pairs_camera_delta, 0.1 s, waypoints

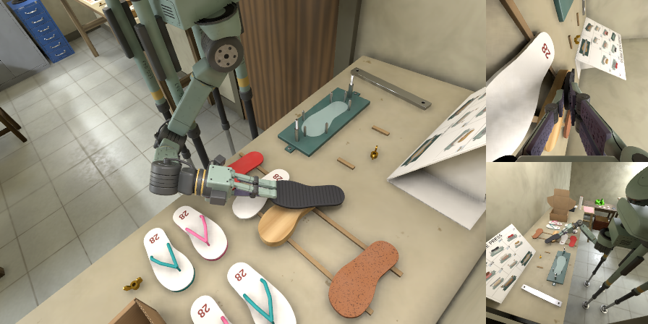R 61 71 685, 99 14 8, 15 -62 -77, 9. Base. Camera 632, -17 -63 -76

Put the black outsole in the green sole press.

position x=-1 y=-5 z=-6 rotation rx=-0.1 ry=-0.3 rz=+0.3 grip=-8 | base forward=+1 left=+0 turn_left=+0.0
